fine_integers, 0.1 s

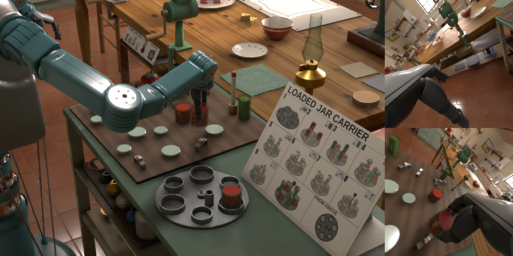R 497 -418 128, 1 1 -100, 75 66 1, 49, tips 15 15 124, 22 79 126, 4 78 125. L 435 333 137, 0 0 -100, -97 -23 0, 96, tips 15 12 123, 21 -106 124, 4 -106 125. Base. Camera -605 -1576 1036, 58 63 -52, 73 -68 -1
49696,-41790,12816,12902,28616,105,4861,1521,1509,12449,2227,7936,12559,392,7805,12539,43527,33315,13704,24618,-19498,48,9600,1517,1198,12310,2121,-10567,12424,410,-10620,12530,0,0,0

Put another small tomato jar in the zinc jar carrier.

46043,-46047,12346,10363,29660,-28,3382,1724,3960,11949,2016,6239,12257,443,6856,12339,43527,33323,13702,24627,-19498,31,9600,1514,1198,12310,2122,-10567,12424,410,-10620,12530,-2,0,0
